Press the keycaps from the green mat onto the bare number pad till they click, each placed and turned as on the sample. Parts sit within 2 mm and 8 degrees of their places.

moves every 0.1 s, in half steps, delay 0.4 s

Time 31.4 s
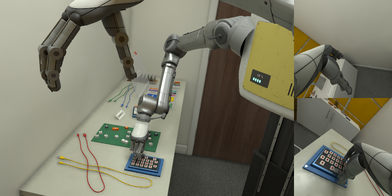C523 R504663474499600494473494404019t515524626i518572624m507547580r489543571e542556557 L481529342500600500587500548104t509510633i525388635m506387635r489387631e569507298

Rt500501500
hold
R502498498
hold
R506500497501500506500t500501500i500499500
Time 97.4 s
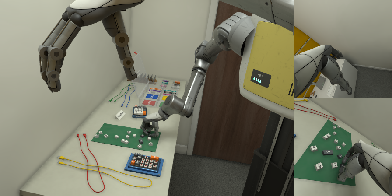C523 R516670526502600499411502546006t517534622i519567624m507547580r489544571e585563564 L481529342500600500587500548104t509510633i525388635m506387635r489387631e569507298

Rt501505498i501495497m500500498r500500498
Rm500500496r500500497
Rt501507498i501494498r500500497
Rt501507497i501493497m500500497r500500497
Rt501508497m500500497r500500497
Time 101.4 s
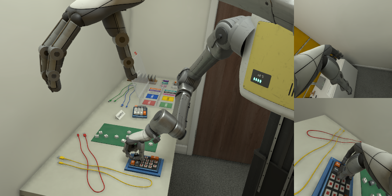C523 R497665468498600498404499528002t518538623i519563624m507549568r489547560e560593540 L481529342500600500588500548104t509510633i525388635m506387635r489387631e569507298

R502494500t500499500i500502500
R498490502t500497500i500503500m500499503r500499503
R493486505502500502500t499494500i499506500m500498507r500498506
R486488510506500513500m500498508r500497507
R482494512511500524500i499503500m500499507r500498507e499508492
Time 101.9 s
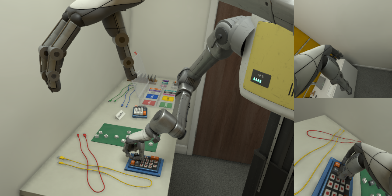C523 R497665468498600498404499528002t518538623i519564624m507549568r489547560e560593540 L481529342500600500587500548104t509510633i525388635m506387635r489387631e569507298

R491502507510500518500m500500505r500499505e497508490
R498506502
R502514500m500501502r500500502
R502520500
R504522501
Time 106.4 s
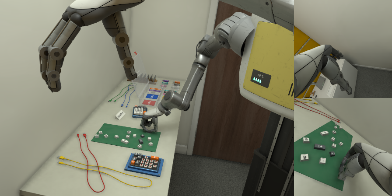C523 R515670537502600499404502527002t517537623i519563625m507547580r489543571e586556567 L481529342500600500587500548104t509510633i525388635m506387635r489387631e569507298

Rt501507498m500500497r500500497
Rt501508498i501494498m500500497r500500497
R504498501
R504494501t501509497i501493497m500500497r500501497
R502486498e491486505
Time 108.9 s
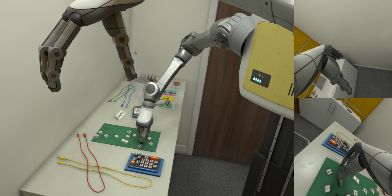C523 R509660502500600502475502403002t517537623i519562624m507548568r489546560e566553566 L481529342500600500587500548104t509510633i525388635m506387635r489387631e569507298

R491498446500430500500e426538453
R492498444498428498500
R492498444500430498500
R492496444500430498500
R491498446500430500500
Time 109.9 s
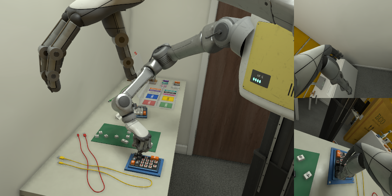C523 R504660476498600500584502446002t517537623i519562624m507548568r489546560e529567544 L481529342500600500587500548104t509510633i525388635m506387635r489387631e569507298

R503504496t500508496i501493497
hold
hold
R502498498
hold
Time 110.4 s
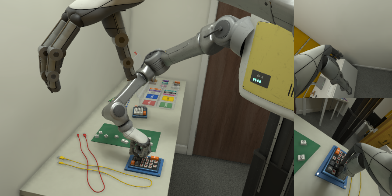C523 R503662469498600500597502474002t517537623i519562624m507548568r489546560e519572533 L481529342500600500587500548104t509510633i525388635m506387635r489387631e569507298

R502498498500500498500
R501502496505502491500
R499504494512504486500
R499506496510504489500
R500506498t500508498
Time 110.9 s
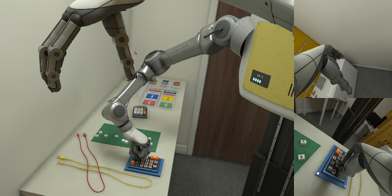C523 R502662469499600500597502474002t518537622i519563624m507548568r489546560e519572532 L481529342500600500587500548104t509510633i525388635m506387635r489387631e569507298

R504506501t500508498
R504506501t500508498
Rt500508497
hold
hold
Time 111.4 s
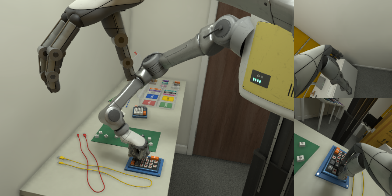C523 R502664468506600506596496472002t518537622i519563624m507548568r489546560e517575528 L481529341500600500587500548104t509510633i525388635m506387635r489387631e569507298

Rt500506498i501494498
R502496498t500502499i500498499
Rt500499500i500501500
R504494499
R508490497t500498500i500502500
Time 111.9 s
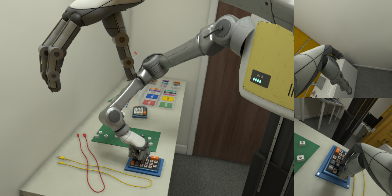C523 R502665468506600506596496472002t518538622i519563624m507548568r489546560e517575528 L481529342500600500587500548104t509510633i525388635m506387635r489387631e569507298

R513486494498500498500t499496500i499504499m500499504r500498504
R519490491489500492500t499494500i499506499m500498508r500497507
R524494489482502487500t499496500m500498508r500497507
R519500493485502490500m499500507r500499506
R510506497r500500504
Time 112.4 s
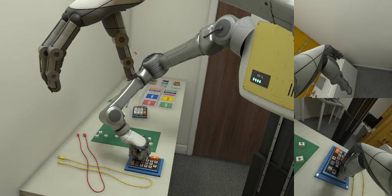C523 R503664468506600506596496472004t517536622i519564624m507548568r489546560e517575528 L481529342500600500587500548104t509510633i525388635m506387635r489387631e569507298

R502516500498500498500r500501503
R502522500m500500502
R502520498r500500501
R506522499
Rt499498503
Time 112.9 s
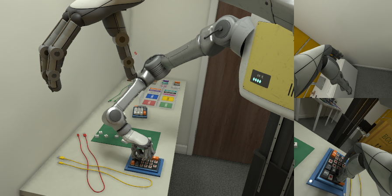C523 R507664466513599496595486472011t517532622i518570624m506547578r489543570e519576529 L481529342500600500587500548104t509510633i525388635m506387635r489387631e569507298

Rt499497504
hold
R508518499t499496505
R508514499500498500500t498491506i500503500
R510494499504498515500t498490506
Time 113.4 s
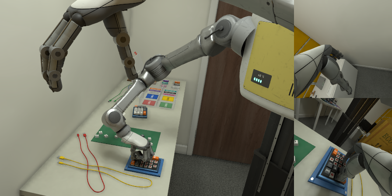C523 R506665466512599496595487471008t517534619i518570624m507546580r489543571e519577528 L482529342500600500588500548104t509510633i525388635m506387635r489387631e569507298

R512472502508500527500t498489507
R508466515505508521500t498489505
R505470535501516506500t500499500
R506484570500528500500t501504497
R504494600500538500500
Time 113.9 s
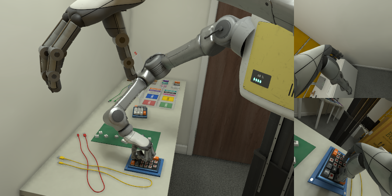C523 R507665466508600498596492472011t517532622i518572624m507547580r489543571e519576530 L481529342500600500588500548104t509510633i525388635m506387635r489387631e569507298

R503500622500546500500t501503498
R504504628500550500500e573460567
R504510628500552500500
R504518628500552500500
R503520624500550502500
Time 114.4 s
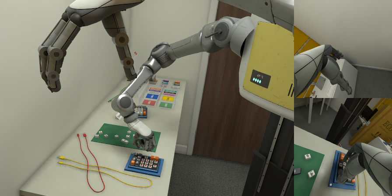C523 R507660483499600501587502451016t516528623i518573624m507547580r489543571e527565544 L481529342500600500588500548104t509510633i525388635m506387635r489387631e569507298

R502522613500544502500
R504522583502532502500
R505520551502520502500
R503514523502510502500
R501506506
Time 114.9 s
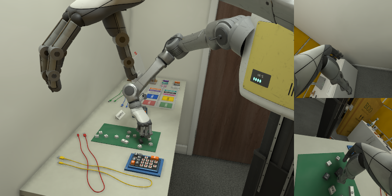C523 R507663516500600501556501417015t516528623i518573624m507547580r489543571e545556559 L481529342500600500587500548104t509510633i525388635m506387635r489387631e569507298

R502502498
R502500498500500500500
R502498498
hold
hold
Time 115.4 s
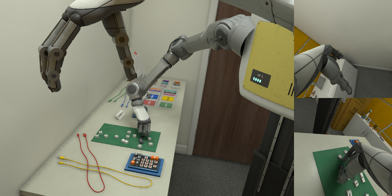C523 R507667526499600502544502410015t516528623i518573624m507547580r489543571e552558561 L481529342500600500588500548104t509510633i525388635m506387635r489387631e569507298

hold
R502506498t501504500i500496500
R502512498t501506500i500495500
R504512499i500495500
R502506498t501506500i501495500
R502502498t501506500i501495500
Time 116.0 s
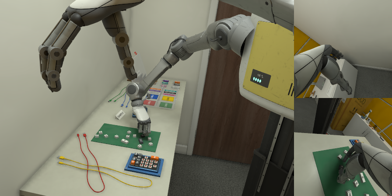C523 R507668526499600501544502410015t516528623i518573624m507547580r489543571e552558560 L481529342500600500588500548104t509510633i525388635m506387635r489387631e569507298

Rt501506500i501495500
Rt501506500i500495500
Rt500503500i500495500
Rt500503498i500497498
Rt501506497i501495497m500500497r500500497
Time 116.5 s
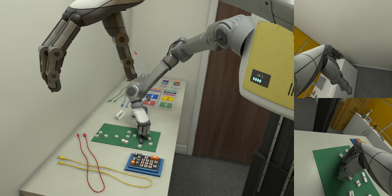C523 R507670526499600501544502410002t517538623i519566624m507547580r489543571e551560559 L481529342500600500587500548104t509510633i525388635m506387635r489387631e569507298

Rt501506497
Rt501508498i501494498m500500496r500500497
Rt501508497i501493497m500500497r500500497
Rt501509497i501492497m500500497r500500497
Rt501509497m500500497r500500497
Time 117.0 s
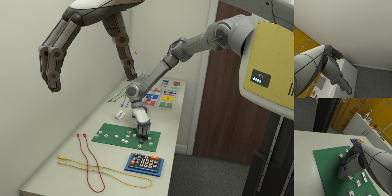C523 R507670526499600501544502410000t518539623i519564624m507547578r489543570e551560559 L481529342500600500587500548104t509510633i525388635m506387635r489387631e569507298

R504496499t501509497m500500497r500501497
R504486499
R502476498500502500500t501509497m500500497r500501497
R499466494500510500500
R498460484500520500500t501508497m500501497r500501498
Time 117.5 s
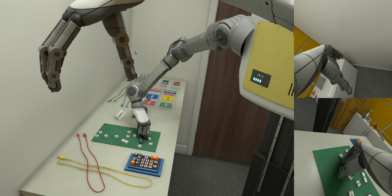C523 R507670526499600501544502410000t518539623i519564624m507547574r489543565e551560560 L481529342500600500588500548104t509510633i525388635m506387635r489387631e569507298

R498462469500536500500
R496468459500552500500
R495480451500562500500t501508497m500501499r500501499
R495492447500566502500
R494498445500566502500
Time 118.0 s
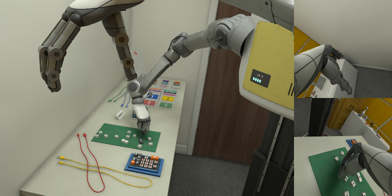C523 R507663523500600502535502406000t518539623i518564624m507547569r489545561e553555562 L481529342500600500587500548104t509510633i525388635m506387635r489387631e569507298

R494498445498566502500
R492498444498568502500t501508497
R494498445500568502500t500508497
R494498445500568502500t500508497
R492498442500568502500t500508497
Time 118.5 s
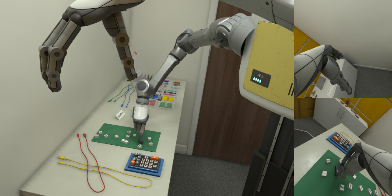C523 R505660510501600503480503402001t518539623i518564624m507549568r489546560e559550565 L481529342500600500587500548104t509510633i525388635m506387635r489387631e569507298

R492498444500568502500t500508497
R491496446500568502500t500508497
R495498449500566502500t500508497
R497498447502566500500t500508497e484564473
R498500445502566500500t500508497e489582466
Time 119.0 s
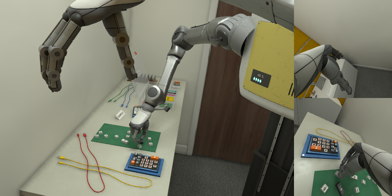C523 R502660496502600501427502432001t518539623i518564624m507549568r489546560e552547564 L481529342500600500587500548104t509510633i525388635m506387635r489387631e569507298

R496500445502566500500t500508497e498596459
R495504447502562500500t500508497e505604452
R495506451502558500500t500508497e506602446
R497508461502544500500t500508497
R497510475502528502500t500508497
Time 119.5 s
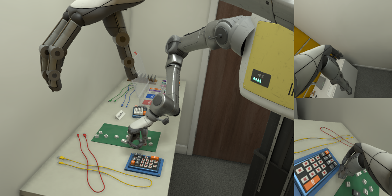C523 R500660482502600499401502486001t518539623i518564624m507549568r489546560e544557558 L481529342500600500587500548104t509510633i525388635m506387635r489387631e569507298

R500508488502512502500t500508497
R501504496t500508497
R502500498500500500500t500508497
Rt500508497
Rt500508497
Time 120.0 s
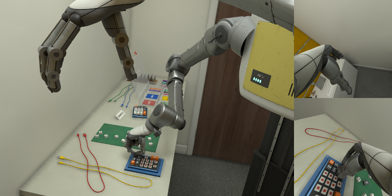C523 R499662473502600499403502525001t518539623i518564624m507549568r489546560e546579547 L481529341500600500587500548104t509510633i525388635m506387635r489387631e569507298

Rt500508497
R502500498t500508497
R502502498497502504500t500508497
R503504496495504507500t500508497
R504506499497502508500t500508497
R504506499t500508497
R502506498t500508497
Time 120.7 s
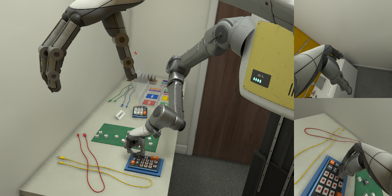C523 R499662473502600499403502526001t518539623i518564624m507549568r489546560e546580546 L481529342500600500587500548104t509510633i525388635m506387635r489387631e569507298

R500506498t500508497
Rt500508497
Rt500508497i502492496
Rt499508497
Rt499508497
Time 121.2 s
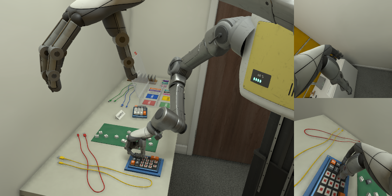C523 R499664472498600497404499527001t518539623i518564624m507549568r489546560e548582545 L481529342500600500587500548104t509510633i525388635m506387635r489387631e569507298

Rt500506498i501494497
Rt500502499i500498499
R502498500t500499500i499500500
R502496500i500501500
R502494500t500499500i500502500
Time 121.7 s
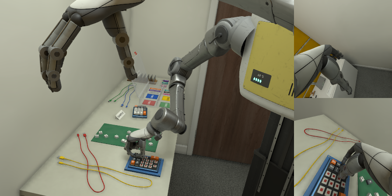C523 R498665472498600497404499527000t518540623i519564624m507549568r489546560e549582545 L481529342500600500588500548104t509510633i525388635m506387635r489387631e569507298

R497490504t500497500i500503500m500499502r500499502
R493488507502502502500t499494500i499505500m500499506r500499505
R486490512506502513500t499493500i499505500m500498508r500499506
R482496516513500522500i499503500m500499508r500499506e499512490
R488502510510500518500t500498500m500500506r500499505
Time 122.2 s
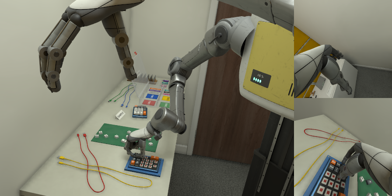C523 R498664472498600497404499527002t518539623i519565624m507549568r489546560e549582545 L481529342500600500587500548104t509510633i525388635m506387635r489387631e569507298

R498506502r500499505
R502514500r500499503
R504520501m500500501
R504522501
R500524500502500500500
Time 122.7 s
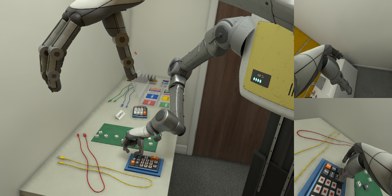C523 R494663475488599503405488527010t517532623i518570624m507546577r489545567e549583545 L481529342500600500587500548104t509510633i525388635m506387635r489387631e569507298

R498522502
R498522502t499497503
Rt499497504
hold
R498516502500500498500t499493505i500503500
